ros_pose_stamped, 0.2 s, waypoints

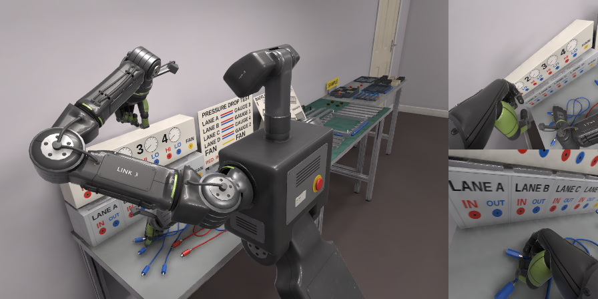R 463 179 -3, 26 38 -89, 81 -59 -1, 6, tips 17 32 106, 18 64 108, 6 43 74, -10 40 66, -22 39 59. L 395 158 437, 0 0 -100, -100 0 0, 4, tips 17 -33 106, 18 -61 108, 6 -44 74, -10 -40 66, -22 -39 60. Base. Camera -363 602 738, 63 -66 -42, -74 -67 -6
right_pose: {position: {x: 0.4627, y: 0.1795, z: -0.0033}, orientation: {x: -0.866, y: -0.441, z: -0.207, w: 0.113}}
right_gripper: {position: 0.0060}
right_thumb: {thumb_x: 0.0174, thumb_y: 0.0324, thumb_z: 0.1061}
right_index: {index_x: 0.0177, index_y: 0.0636, index_z: 0.1076}
right_middle: {middle_x: 0.0064, middle_y: 0.0432, middle_z: 0.0736}
right_ring: {ring_x: -0.0095, ring_y: 0.0401, ring_z: 0.0660}
right_little: {little_x: -0.0216, little_y: 0.0394, little_z: 0.0592}
left_pose: {position: {x: 0.3952, y: 0.1582, z: 0.4368}, orientation: {x: 0.707, y: -0.707, z: 0.000, w: 0.002}}
left_gripper: {position: 0.0042}
left_thumb: {thumb_x: 0.0172, thumb_y: -0.0331, thumb_z: 0.1062}
left_index: {index_x: 0.0183, index_y: -0.0610, index_z: 0.1078}
left_middle: {middle_x: 0.0061, middle_y: -0.0437, middle_z: 0.0743}
left_ring: {ring_x: -0.0101, ring_y: -0.0401, ring_z: 0.0658}
left_little: {little_x: -0.0216, little_y: -0.0392, little_z: 0.0596}
base: {forward: 0.0000, left: 0.0000, turn_left: 0.000}

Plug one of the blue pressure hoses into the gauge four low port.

right_pose: {position: {x: 0.4650, y: 0.1860, z: -0.0045}, orientation: {x: -0.865, y: -0.442, z: -0.207, w: 0.114}}
right_gripper: {position: 0.0083}
right_thumb: {thumb_x: 0.0171, thumb_y: 0.0309, thumb_z: 0.1067}
right_index: {index_x: 0.0172, index_y: 0.0646, index_z: 0.1082}
right_middle: {middle_x: 0.0063, middle_y: 0.0432, middle_z: 0.0732}
right_ring: {ring_x: -0.0096, ring_y: 0.0404, ring_z: 0.0654}
right_little: {little_x: -0.0213, little_y: 0.0393, little_z: 0.0589}
left_pose: {position: {x: 0.3951, y: 0.1582, z: 0.4369}, orientation: {x: 0.707, y: -0.707, z: 0.000, w: 0.002}}
left_gripper: {position: 0.0044}
left_thumb: {thumb_x: 0.0173, thumb_y: -0.0334, thumb_z: 0.1059}
left_index: {index_x: 0.0180, index_y: -0.0607, index_z: 0.1080}
left_middle: {middle_x: 0.0060, middle_y: -0.0437, middle_z: 0.0743}
left_ring: {ring_x: -0.0101, ring_y: -0.0402, ring_z: 0.0657}
left_little: {little_x: -0.0214, little_y: -0.0393, little_z: 0.0597}
base: {forward: 0.0001, left: 0.0001, turn_left: 0.000}
